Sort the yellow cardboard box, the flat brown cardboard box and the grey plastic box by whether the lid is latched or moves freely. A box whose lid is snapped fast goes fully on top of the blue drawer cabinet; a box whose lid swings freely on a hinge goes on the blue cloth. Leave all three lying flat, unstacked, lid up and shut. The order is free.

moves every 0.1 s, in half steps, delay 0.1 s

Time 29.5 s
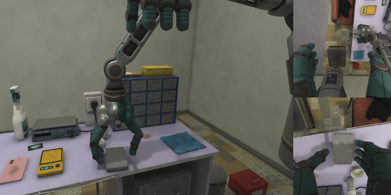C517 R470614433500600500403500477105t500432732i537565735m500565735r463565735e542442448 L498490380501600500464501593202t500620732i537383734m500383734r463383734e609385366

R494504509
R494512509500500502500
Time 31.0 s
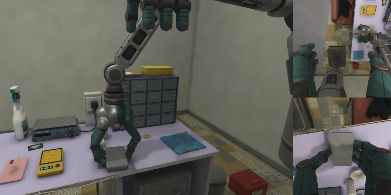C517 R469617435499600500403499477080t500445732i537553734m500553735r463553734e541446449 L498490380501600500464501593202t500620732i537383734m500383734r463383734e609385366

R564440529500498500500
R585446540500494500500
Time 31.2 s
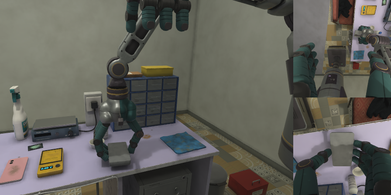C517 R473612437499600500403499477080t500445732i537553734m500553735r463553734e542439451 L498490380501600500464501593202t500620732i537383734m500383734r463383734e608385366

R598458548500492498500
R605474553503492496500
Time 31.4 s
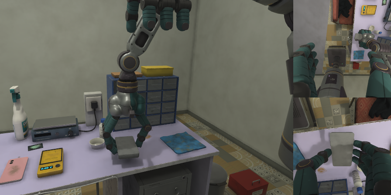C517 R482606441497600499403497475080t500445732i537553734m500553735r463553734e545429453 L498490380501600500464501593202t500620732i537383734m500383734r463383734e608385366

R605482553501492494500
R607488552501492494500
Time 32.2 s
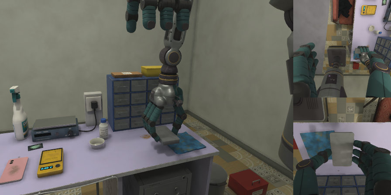C517 R525604463498600500407498463080t500445732i537553734m500553735r463553734e555409466 L498490380501600500464501593202t500620732i537383734m500383734r463383734e608385366

R598518548501492496500
R585528540503494496500
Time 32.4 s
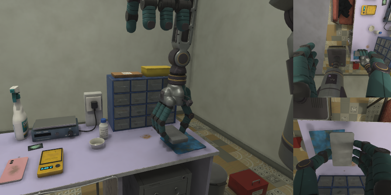C517 R536606469498600499408498460080t500445732i537553734m500553735r463553734e555408469 L498490380501600500464501593202t500620732i537383734m500383734r463383734e608385366

R570534532503496496500
R545538519
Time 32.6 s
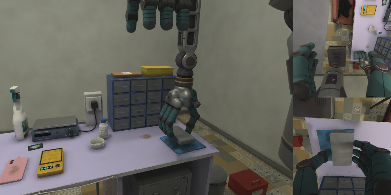C517 R544609473498600499409498458080t500445732i537553734m500553735r463553734e555410470 L498490380501600500464501593202t500620732i537383734m500383734r463383734e608385366

R524536512
R512528504
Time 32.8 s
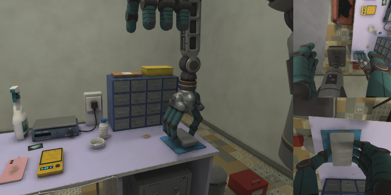C517 R548614475499600500410499457080t500445732i537553734m500553735r463553734e552414471 L498490380501600500464500593202t500620732i537383734m500383734r463383734e608385366

R506518501
hold
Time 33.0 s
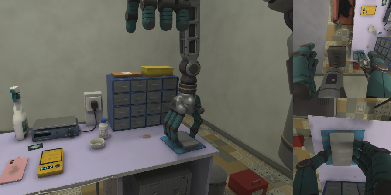C517 R549617475499600500409499458080t500445732i537553734m500553735r463553734e551418470 L498490380501600500464501593202t500620732i537383734m500383734r463383734e608385366

hold
hold
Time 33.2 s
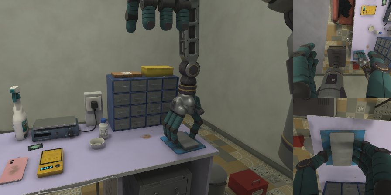C517 R548618475500600500409500458080t500445732i537553734m500553735r463553734e550419470 L498490380501600500464501593202t500620732i537383734m500383734r463383734e608385366

hold
hold
R502498498
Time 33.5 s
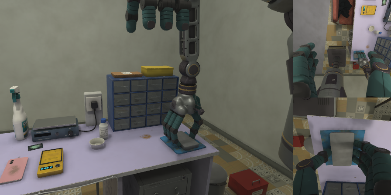C517 R549617475500600500409500458080t500445732i537553734m500553735r463553734e550419470 L498490380501600500464501593202t500620732i537383734m500383734r463383734e608385366

hold
hold
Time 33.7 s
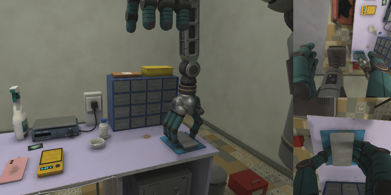C517 R548618475500600500409500458080t500445732i537553734m500553735r463553734e550419470 L498490380501600500464501593202t500620732i537383734m500383734r463383734e608385366

R502496498
hold
Rt500508499i500495500m500495500r500495500
Rt500503500i500498500m500498500r500498500
R502494498t500499500i500501500m500501500r500501500
R502492498t500499500i500501500m500501500r500501500
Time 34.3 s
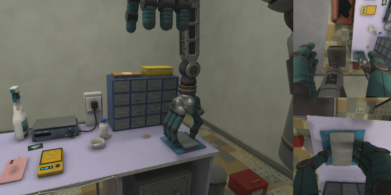C517 R548618475500600500409500458081t500444732i537553735m500553735r463553735e550420470 L498490380501600500464501593202t500620732i537383734m500383734r463383734e608385366

R502492498
R502492500i500501500m500501500r500501500
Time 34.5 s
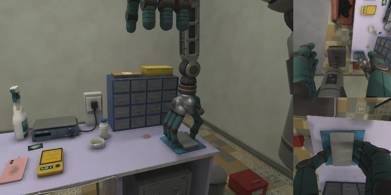C517 R548617475500600500409500458083t500443732i537554735m500554735r463554735e550419470 L498490380501600500464501593202t500620732i537383734m500383734r463383734e608385366

R502490500t500498500i500503500m500503500r500503500
R502480500t500491500i500509500m500509500r500508500
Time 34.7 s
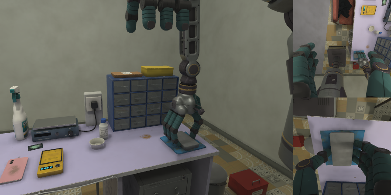C517 R549617475500600500409500458084t500443732i537554735m500554735r463554735e550419470 L498490380501600500464501593202t500620732i537383734m500383734r463383734e608385366

R502464498t500496500i500502500m500502500r500502500
R502438498t500493500i500506500m500506500r500506500
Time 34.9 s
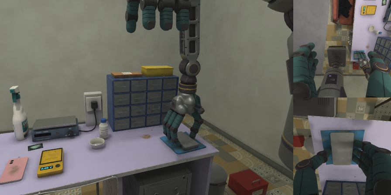C517 R549616475500600500409500458089t500441732i537557735m500557735r463557735e551417470 L498490380501600500464501593202t500620732i537383734m500383734r463383734e608385366

R504416499t500498500i500502500m500502500r500503500
R502400500t500493500i500508500m500508500r500508500
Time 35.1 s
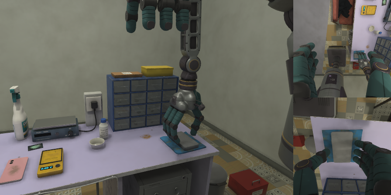C517 R548612475499600500409499458094t500438732i537560735m500560735r463559735e554412470 L498490380501600500464501593202t500620732i537383734m500383734r463383734e608385366

R502396500t500498500i500503500m500502500r500503500
R500400498t500493500i500507500m500507500r500507500
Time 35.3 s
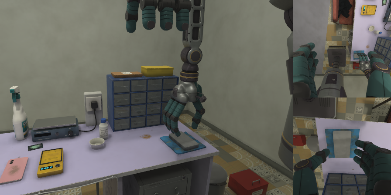C517 R549600475499600500409499458099t500435732i537563735m500563735r463563735e560402472 L498490380501600500464501593202t500620732i537383734m500383734r463383734e608385366

R502408498t500491500i500508500m500509500r500509500
R502428498i500508500r500508500
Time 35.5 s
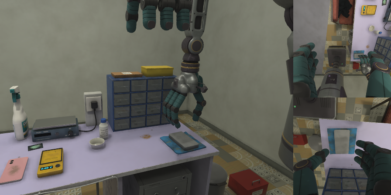C517 R548589475498600500409499458104t500433732i537565735m500565735r463565735e567392473 L498490380501600500464501593202t500620732i537383734m500383734r463383734e608385366

R502452500500500498500
R502478500
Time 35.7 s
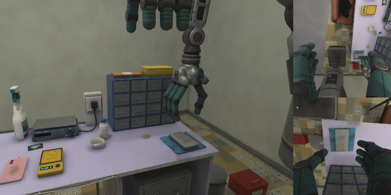C517 R549581475498600500409499458117t500426732i537571735m500572735r463572735e574386475 L498490380501600500464501593202t500620732i537383734m500383734r463383734e608385366

hold
hold
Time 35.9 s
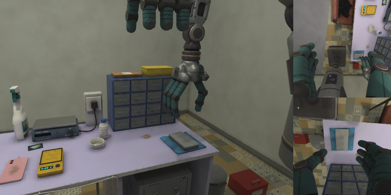C517 R549579475499600500410499457120t500425732i537573735m500573735r463573735e576384476 L498490380501600500464501593202t500620732i537383734m500383734r463383734e608385366

R502496498
hold
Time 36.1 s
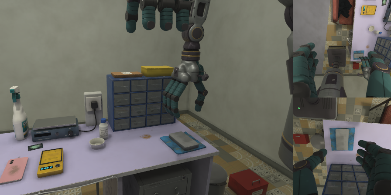C517 R549579475499600500409499458121t500425732i537573735m500573735r463573735e576384476 L498490380501600500464501593202t500620732i537383734m500383734r463383734e608385366

hold
hold
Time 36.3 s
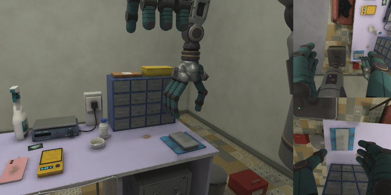C517 R549579475499600500409500458121t500425732i537573735m500573735r463573735e576384476 L498490380501600500464501593202t500620732i537383734m500383734r463383734e608385366

hold
hold
